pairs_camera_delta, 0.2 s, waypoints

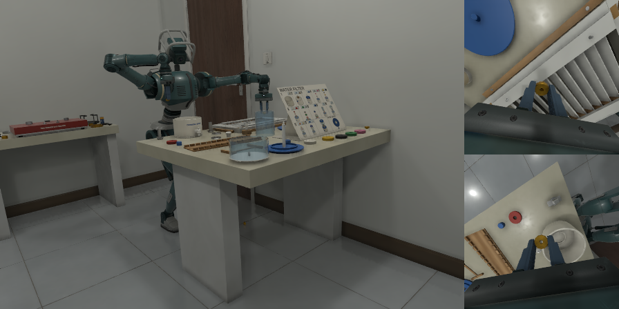R -359 -320 1822, 6 97 23, -40 -18 90, 24. L 212 -280 2136, 6 97 22, -98 1 22, 25. Base. Camera 1055, -6 -97 -22

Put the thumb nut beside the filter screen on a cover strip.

R: position x=+0 y=+0 z=+0 grip=-24 | L: position x=+40 y=-14 z=+32 rotation rx=-0.1 ry=-8.7 rz=-2.3 grip=-25 | base forward=+0 left=+0 turn_left=+0.0
